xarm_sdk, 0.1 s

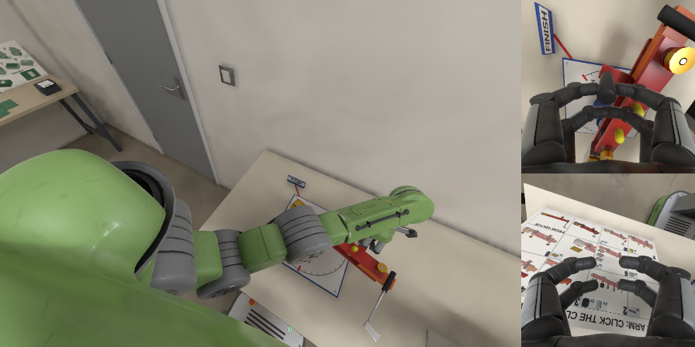R 215 -649 242, 0 0 -100, -30 95 0, 28, tips 18 -22 130, 18 22 130, -18 22 130, -18 -22 130. L 485 -169 170, -1 0 -100, -99 -14 1, 17, tips 18 14 130, 18 -19 130, -18 -5 129, -18 5 129. Base. Camera 96 34 851, 52 31 -79, 51 -86 0
right.set_servo_cartesian([215.1, -649.3, 241.7, 179.9, 0.1, -162.7])
right.set_gripper_position(190)
right.move_thumb(18.4, -22.3, 130.3)
right.move_index(18.4, 21.9, 130.4)
right.move_middle(-18.4, 21.6, 130.3)
right.move_ring(-18.4, -22.1, 130.4)
left.set_servo_cartesian([484.6, -169.0, 169.9, 179.7, 0.3, -82.2])
left.set_gripper_position(113)
left.move_thumb(18.4, 14.2, 130.1)
left.move_index(18.4, -18.6, 129.7)
left.move_middle(-18.4, -5.1, 128.8)
left.move_ring(-18.4, 5.0, 129.0)
base.move(0.0, 0.0, 0.0)

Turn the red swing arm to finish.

right.set_servo_cartesian([215.4, -649.1, 241.8, 179.9, 0.0, -162.7])
right.set_gripper_position(191)
right.move_index(18.4, 22.5, 130.5)
right.move_middle(-18.4, 21.6, 130.8)
right.move_ring(-18.4, -22.4, 130.8)
left.set_servo_cartesian([510.9, -161.3, 170.0, 180.2, 0.1, -72.2])
left.set_gripper_position(14)
left.move_thumb(18.4, -0.7, 120.8)
left.move_index(18.4, 3.3, 115.9)
left.move_middle(-18.4, 15.0, 113.5)
left.move_ring(-18.4, -15.3, 113.7)
base.move(0.1, -0.1, 0.0)
